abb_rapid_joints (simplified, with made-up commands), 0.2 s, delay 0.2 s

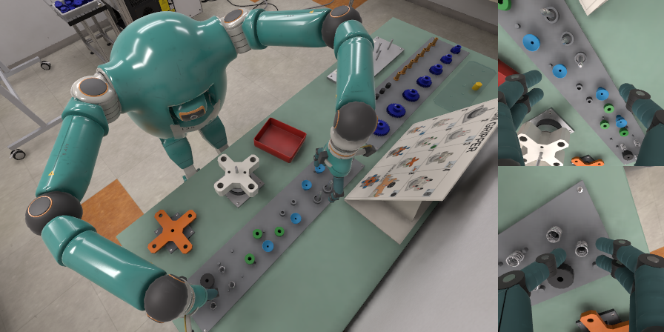R joints 105 61 -71 68 -88 89 -43, 635 -284 40, 0 0 -100, -30 -95 0, 34, tips 0 -26 145, 12 25 147, -12 25 147. L joints 130 56 -90 75 -71 90 18, 599 155 154, 0 0 -100, 88 -47 0, 89, tips 0 54 145, 12 -52 147, -12 -53 146. Torso joints 373. Base. Camera 745 -158 756, -43 25 -87, 57 82 -5
T_ROB_R: MoveAbsJ [105.2,61.4,-71.3,67.8,-88.1,89.1,-42.6], v10, fine, tool0;
T_ROB_R: g_MoveTo 33.6;
T_ROB_R: Set_thumb [0.0,-25.9,145.4];
T_ROB_R: Set_index [11.5,24.7,146.7];
T_ROB_R: Set_middle [-11.5,25.0,146.7];
T_ROB_L: MoveAbsJ [130.1,55.7,-90.0,75.0,-70.7,90.0,18.1], v10, fine, tool0;
T_ROB_L: g_MoveTo 89.1;
T_ROB_L: Set_thumb [0.0,53.7,145.2];
T_ROB_L: Set_index [11.5,-52.4,146.6];
T_ROB_L: Set_middle [-11.5,-52.6,146.5];
Set_torso [373.0];
Set_base [0.0,0.0,0.0];

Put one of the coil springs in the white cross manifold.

T_ROB_R: MoveAbsJ [104.2,61.2,-71.5,68.1,-88.6,88.0,-42.3], v20, fine, tool0;
T_ROB_R: g_MoveTo 19.8;
T_ROB_R: Set_thumb [0.0,-18.1,145.4];
T_ROB_R: Set_index [11.5,17.1,146.7];
T_ROB_R: Set_middle [-11.5,17.4,146.7];
T_ROB_L: Set_thumb [0.0,54.1,145.2];
T_ROB_L: Set_index [11.5,-52.0,146.6];
T_ROB_L: Set_middle [-11.5,-53.2,146.3];
Set_base [0.2,0.0,0.0];
